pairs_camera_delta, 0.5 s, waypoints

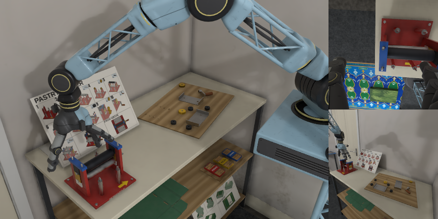R -296 146 1054, -3 87 49, 68 -34 65, 152, tips 0 -91 176, 30 124 157, 0 90 178, -30 124 157. Camera 1707, -1 -85 -52

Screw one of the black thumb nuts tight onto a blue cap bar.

position x=+26 y=-28 z=+22 rotation rx=+0.0 ry=-12.2 rz=-7.5 grip=-20 thumb thumb_x=+0 thumb_y=+13 thumb_z=+0 index index_x=+0 index_y=+0 index_z=+0 middle middle_x=+0 middle_y=-15 middle_z=+0 ring ring_x=+0 ring_y=+0 ring_z=+0
